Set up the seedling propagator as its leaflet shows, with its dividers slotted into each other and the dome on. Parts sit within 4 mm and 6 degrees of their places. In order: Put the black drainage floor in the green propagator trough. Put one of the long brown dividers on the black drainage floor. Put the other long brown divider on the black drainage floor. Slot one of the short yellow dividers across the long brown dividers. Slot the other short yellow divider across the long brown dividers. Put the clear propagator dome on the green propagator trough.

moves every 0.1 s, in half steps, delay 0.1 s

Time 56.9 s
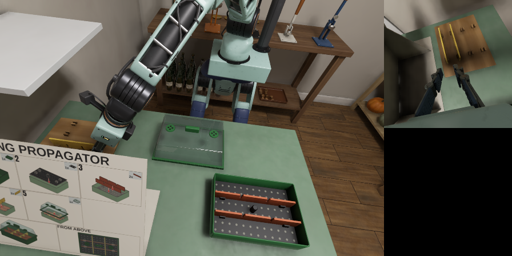C549 R434621330447585507512499599034e523516383

R410502511498500501500
R421500511
R439498508
R459500505
R477500502
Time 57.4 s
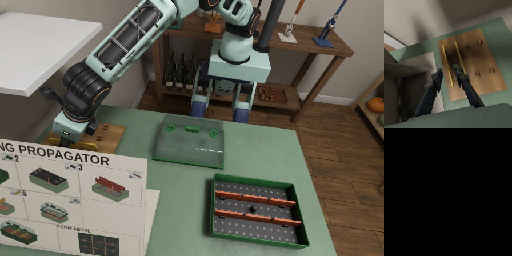C549 R413622333448585507512499599034e508526385

R487500501
hold
hold
hold
R500500500
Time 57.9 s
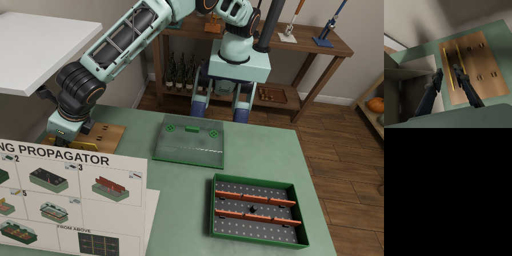C549 R411622333447585506512500599034e506528385

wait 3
R494514500
R485528501499500498500
R482540503
R482540503
R485538501
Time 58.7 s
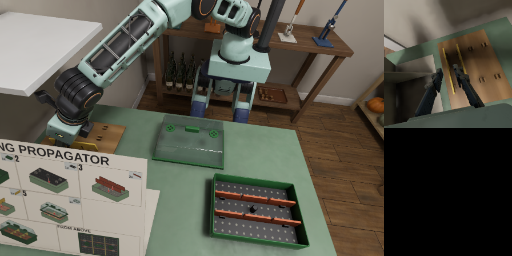C549 R409627333448585506512500599034e504533385

R487530501
R492524501
R494518500
R497510499
hold
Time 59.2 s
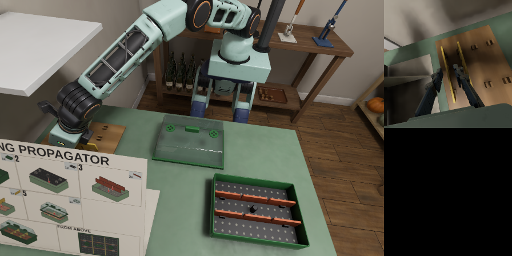C549 R406634333448585506512500599034e501539384

hold
hold
R500500500500500500466
hold
hold
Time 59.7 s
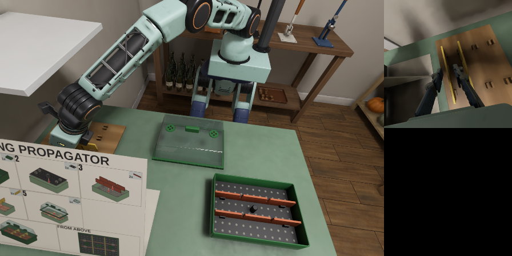C549 R406635333448585506512500599029e501539384

hold
hold
hold
hold
hold
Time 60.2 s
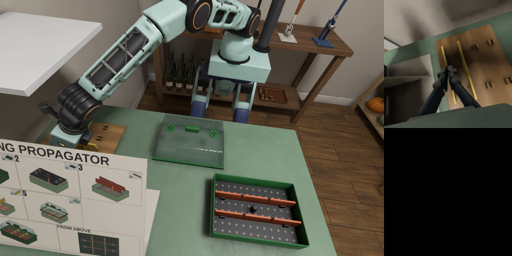C549 R406635333448585506512500599004e501539384

R500490500
R503480501
R515468501500496500500
R530464499500492500500
R553458499500488500500
R574456497500484500500
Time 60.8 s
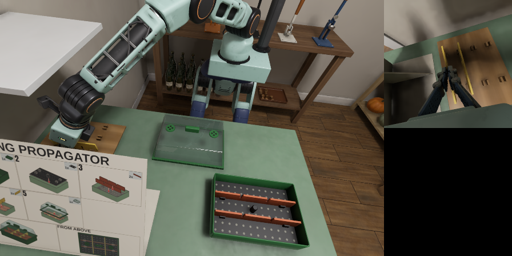C549 R409629333448585504508500600004e504532385

R587456497502480499500
R591456497502478499500
R595456496502476499500e553422531
R596456493502476499500
R595456491502476499500
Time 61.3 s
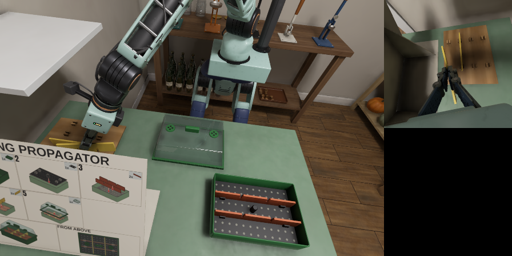C549 R432617332447585494489500599004e520509391

R595458491502476499500
R594460489502474499500
R597462484501474497500
R597466480502472499500
R596472478502470499500
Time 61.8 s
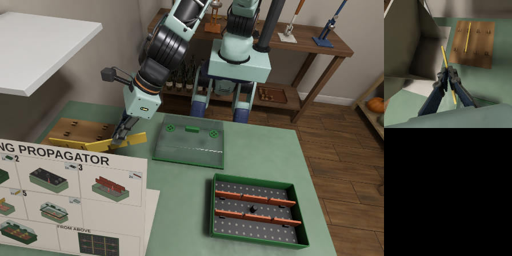C549 R458606329450585481465500594004e534494401

R598480471502468499500
R597488467502468499500
R595498463502466499500
R598504460500464500500
R597512458500464500500
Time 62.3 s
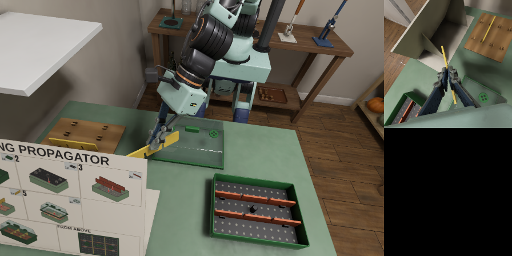C549 R484601322458585469439499579004e543487408

R595518457500464500500e505502496
R593524458500464500500
R591526458500466500500
R592528456500464500500
R592530456500464500500
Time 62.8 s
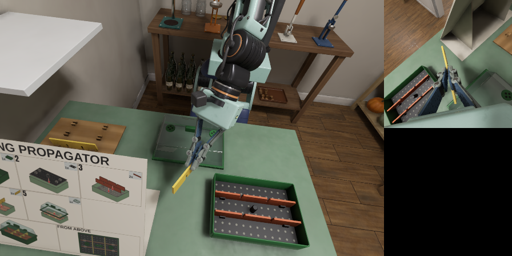C549 R510606310470585457416498555004e546488406

R591532458500464500500
R592530460500466500500
R584530463499468498500
R575526467499470498500
R553520477500478500500
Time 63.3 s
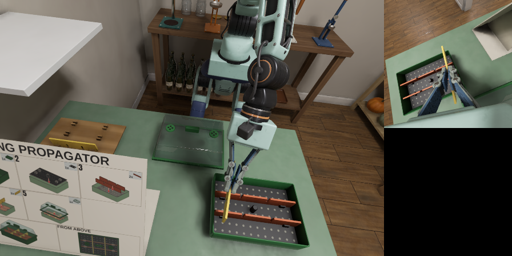C549 R535615299485585450403498525004e548493398

R537512486500486500500
R522506491499492498500
R513504495500496500500
R506502498500498500500
hold
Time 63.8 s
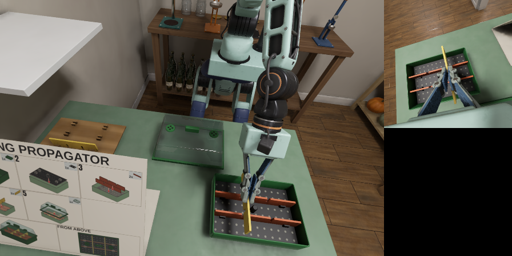C549 R544618295492585448401498512004e547496394

R498500501
hold
hold
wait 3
R503502501
R503506501501498502500
